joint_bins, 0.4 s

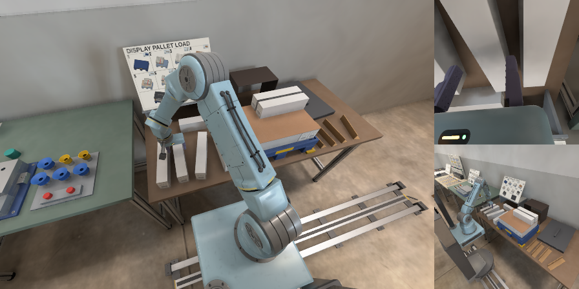R joints -14 47 22 103 -39 41 43, 512 250 118, 0 0 -100, 2 100 0, 65. Torso joints 532. Base. Camera 11 163 771, 57 -17 -80, -29 -96 0

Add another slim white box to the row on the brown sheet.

124 139 121 128 126 115 135 229 128 128 128 128
